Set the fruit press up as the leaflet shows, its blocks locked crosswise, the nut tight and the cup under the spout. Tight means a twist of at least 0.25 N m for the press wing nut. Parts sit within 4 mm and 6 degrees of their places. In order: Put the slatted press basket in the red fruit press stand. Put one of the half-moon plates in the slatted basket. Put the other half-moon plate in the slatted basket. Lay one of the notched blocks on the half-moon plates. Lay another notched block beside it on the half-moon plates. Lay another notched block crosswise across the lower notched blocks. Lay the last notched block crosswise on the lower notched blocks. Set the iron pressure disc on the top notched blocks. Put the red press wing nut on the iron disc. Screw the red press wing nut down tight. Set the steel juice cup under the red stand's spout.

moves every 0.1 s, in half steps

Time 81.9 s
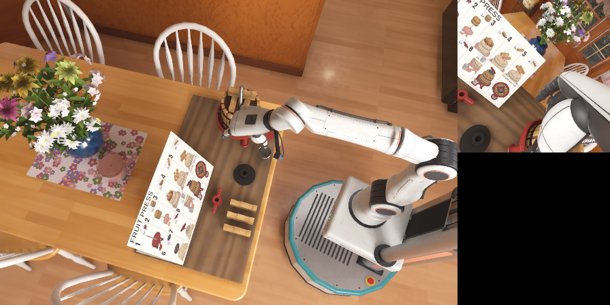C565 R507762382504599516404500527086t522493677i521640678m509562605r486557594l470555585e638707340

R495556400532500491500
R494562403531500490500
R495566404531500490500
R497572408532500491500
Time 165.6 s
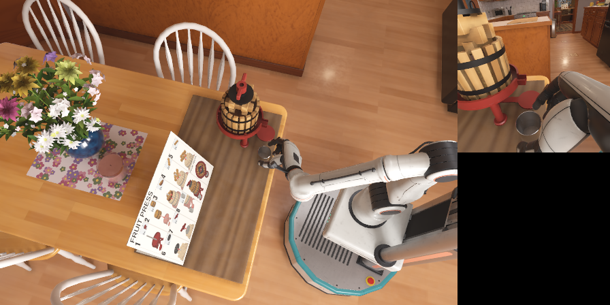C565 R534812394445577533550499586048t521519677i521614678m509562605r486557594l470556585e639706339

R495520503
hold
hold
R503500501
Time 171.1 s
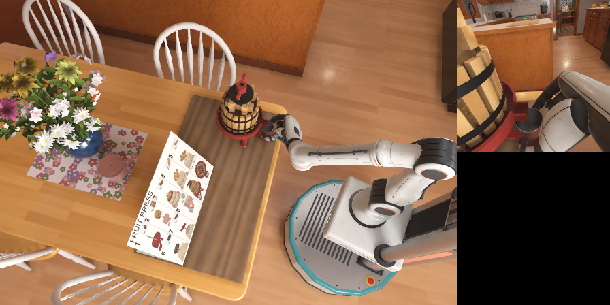C565 R539815424445576534550497586039t522525677i521607678m509563590r486561580l469559573e636707341

Rm500499512r500497510l501497508
Rt500495500m500500509r500499506l500499504
Rm500501506r499500505
Rr500500503l500500502
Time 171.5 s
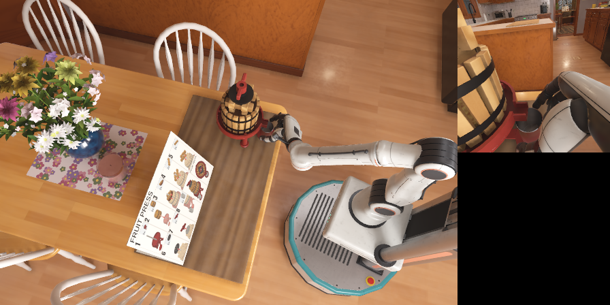C565 R539815424445576534550497586051t522517677i521616678m509562603r486558589l469556580e636707341

R507494496m500500502r500500503
R519488489r500500503l501500502
R532478475r500499502l501500502
R538466461l501500502
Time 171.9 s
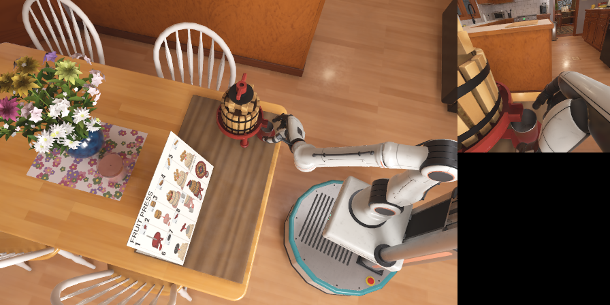C565 R541813422445576534550497586051t521516677i521616678m509562605r486558593l469556582e642706339

R534456449r500499501l500500502
R522450442l500499502
R510454444
R506466458
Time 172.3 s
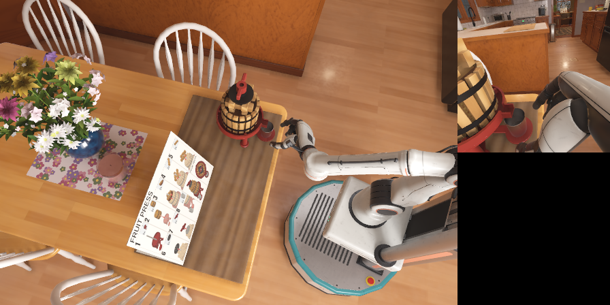C565 R548802409445576535551497586051t522516677i521616678m509562605r486557594l469555585e657708335

R503480476
R500492491
R499498498
hold
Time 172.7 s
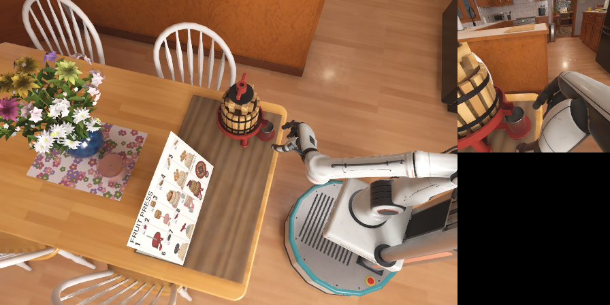C565 R548800406445576535550497586051t522516677i521616678m509562605r486557594l469555585e660708335

hold
hold
hold
hold
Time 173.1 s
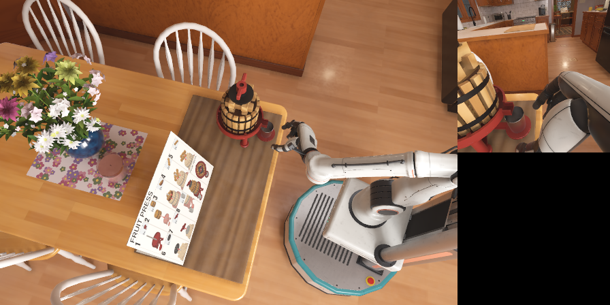C565 R548800406445576534550497586051t522516677i521616678m509562605r486557594l469555585e660708335

hold
hold
hold
hold
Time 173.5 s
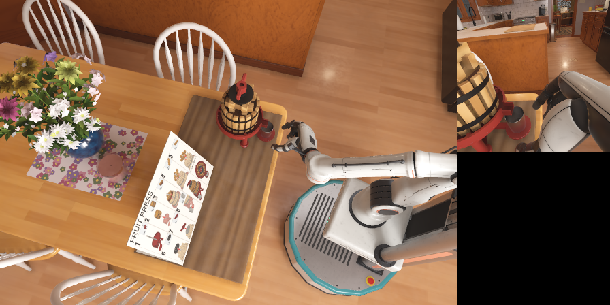C565 R548800406445576534550497586051t522516677i521616678m509562605r486557594l469555585e660708335

done
